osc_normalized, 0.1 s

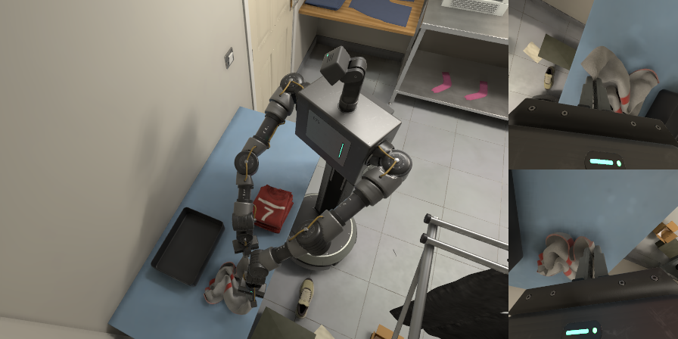R 608 30 104, 16 13 -98, -90 42 -9, 6. L 717 187 104, 33 8 -94, 59 -79 14, 4. Base. Camera 773 440 1573, -28 -44 -85, -78 63 -6

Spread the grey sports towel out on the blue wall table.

[0.000, 0.000, 0.000, 0.000, 0.000, 0.000, 0.87, 0.000, 0.000, 0.000, 0.000, 0.000, 0.000, 1.00, 0.000, 0.000, 0.000]
